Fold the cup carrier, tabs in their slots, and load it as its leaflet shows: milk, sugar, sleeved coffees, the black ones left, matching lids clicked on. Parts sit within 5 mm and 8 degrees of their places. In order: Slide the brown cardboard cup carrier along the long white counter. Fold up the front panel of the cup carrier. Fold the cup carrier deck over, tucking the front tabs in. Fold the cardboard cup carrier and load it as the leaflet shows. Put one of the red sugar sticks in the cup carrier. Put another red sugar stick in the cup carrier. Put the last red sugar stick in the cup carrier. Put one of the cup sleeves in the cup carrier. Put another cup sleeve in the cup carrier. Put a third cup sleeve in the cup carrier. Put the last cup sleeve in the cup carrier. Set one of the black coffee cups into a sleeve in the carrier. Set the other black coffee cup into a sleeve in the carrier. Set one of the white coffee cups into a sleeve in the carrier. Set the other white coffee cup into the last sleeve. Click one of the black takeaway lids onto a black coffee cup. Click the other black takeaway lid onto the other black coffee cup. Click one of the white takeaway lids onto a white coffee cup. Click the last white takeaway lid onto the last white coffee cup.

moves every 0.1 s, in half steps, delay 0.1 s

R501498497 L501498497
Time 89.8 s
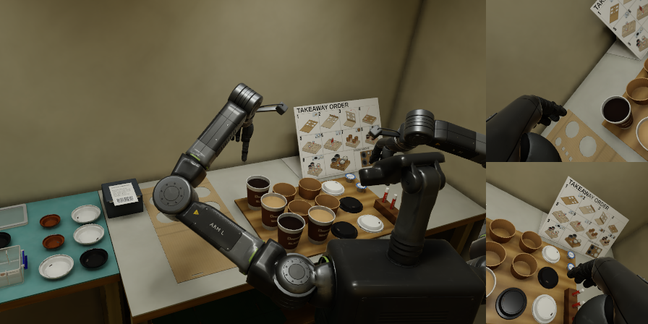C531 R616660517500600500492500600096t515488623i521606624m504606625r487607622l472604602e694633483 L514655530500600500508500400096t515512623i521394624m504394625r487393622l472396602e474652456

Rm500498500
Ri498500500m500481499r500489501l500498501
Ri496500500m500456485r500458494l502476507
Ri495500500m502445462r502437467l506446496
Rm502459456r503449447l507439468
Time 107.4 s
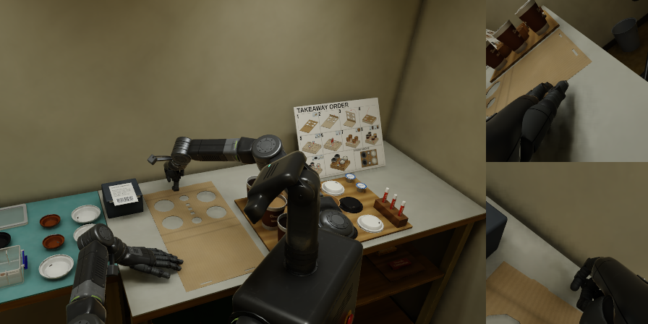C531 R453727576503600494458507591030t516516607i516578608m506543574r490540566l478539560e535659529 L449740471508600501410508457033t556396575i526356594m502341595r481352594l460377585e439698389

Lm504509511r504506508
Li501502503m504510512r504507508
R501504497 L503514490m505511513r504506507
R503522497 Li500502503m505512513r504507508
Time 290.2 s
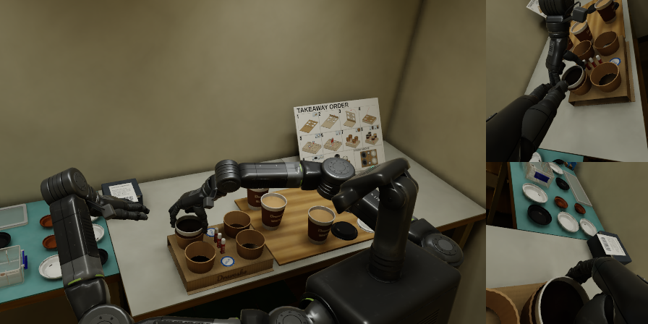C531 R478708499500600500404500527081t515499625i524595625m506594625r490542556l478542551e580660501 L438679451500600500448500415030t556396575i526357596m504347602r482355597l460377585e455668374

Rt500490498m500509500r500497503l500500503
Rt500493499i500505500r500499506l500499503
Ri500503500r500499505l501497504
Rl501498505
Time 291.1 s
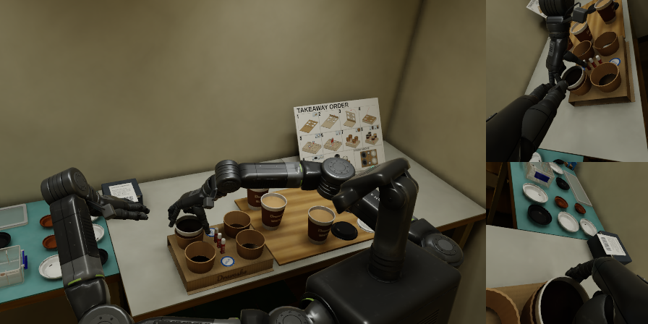C531 R478708499500600500404500527096t515490624i524603625m506603625r490540565l478539559e580660501 L438679451500600500448500415030t556396575i526357596m504347602r482355597l460377585e455668374

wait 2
R504492499
R504486499t500504500i500498500m500496500
Rt500510500i500493500m500491500
Rt500513500i500489500m500487500
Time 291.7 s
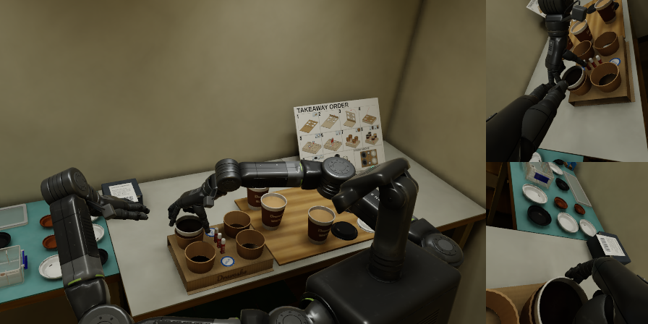C531 R478706498500600501404500527094t515493624i524601626m506601625r490540566l478539559e580659501 L438679451500600500448500415030t556396575i526357596m504347602r482355597l460377585e455668374

Rt500506500i500490500m500494500
Rt500505500i500496500m500495500
Rt500507501i500499500m500498500
Rt500515501i499496501m500494500r500501498l501500498
Rt501523500i499491501m500491500r500500497
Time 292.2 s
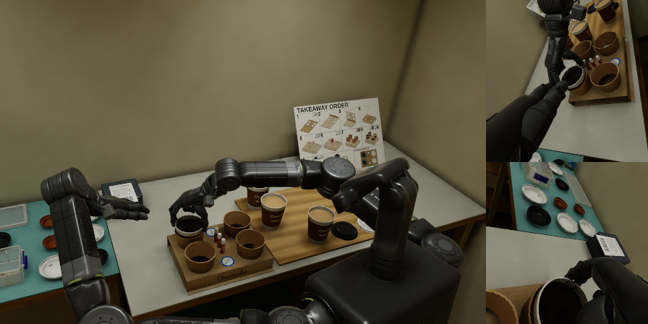C531 R478706498500600500404500527077t515501624i524594625m506593625r490540566l478539559e580659501 L438679451500600500448500415030t556396575i526357596m504347602r482355597l460377585e455668374

Ri499490501m500489500l501500497
Rt501522499i499489500m500489499r500500497
Ri499489501r500500497l501500497
Rm500489499r500500497
R503496501i499490501r500500497l500500498
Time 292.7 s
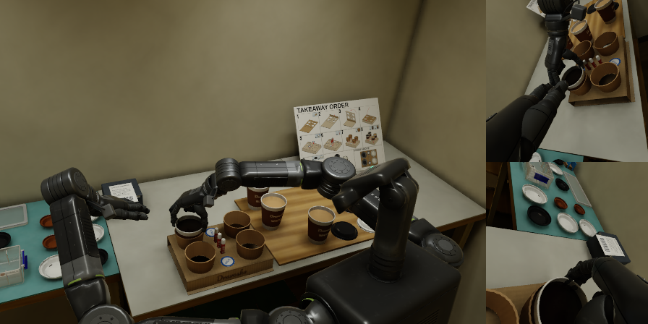C531 R478706498500600500404500527074t515503624i524593625m506592625r490540562l479539556e580659501 L438679451500600500448500415030t556396575i526357596m504347602r482355597l460377585e455668374

R503492501r500500497l500500498
R502486499
R502478499r500501498l500501498
R504476499
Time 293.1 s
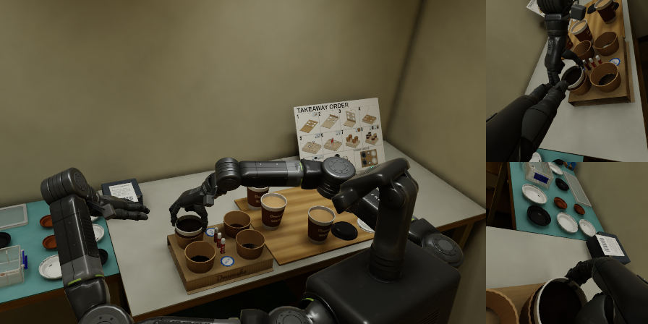C531 R478706499500600500404500527075t515503624i524593626m506592625r491540558l479539553e580659501 L438679451500600500448500415030t556396575i526357596m504347602r482355597l460377585e455668374

R504488499
R504502499r499501499l500501499
R504512499
R504514499
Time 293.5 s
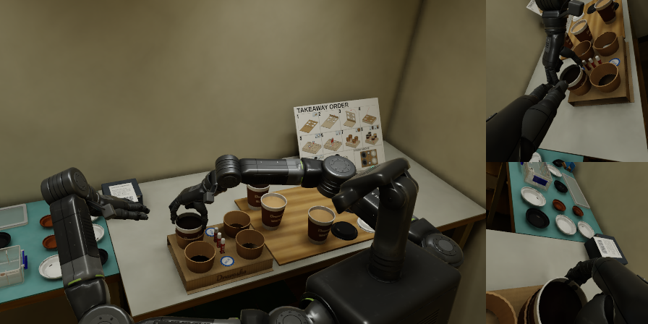C531 R478704499500600500404500527074t515503624i524593626m506592625r490541557l479540552e580658501 L438679451500600500448500415030t556396575i526357596m504347602r482355597l460377585e455668374

R504512499t500522499r500502499l500501499
R504510499t500516500i499492501m500492500r500501499
R504506499t500505500i500497500m500497500r500499500l500500501
Rt500499500i500501500m500501500r500499501l500499501
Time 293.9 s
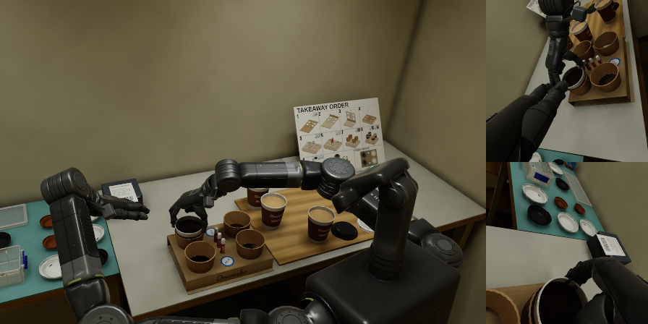C531 R478707499500600500404500527075t515503624i524593626m506592625r490543556l478542551e580660501 L438679451500600500448500415030t556396575i526357596m504347602r482355597l460377585e455668374

Rt500499500i500501500m500501500
Rt500498500i500502500m500502500
Rt500498500i500502500m500502500
Rt500493500i500505500m500505500r500500501l501500501
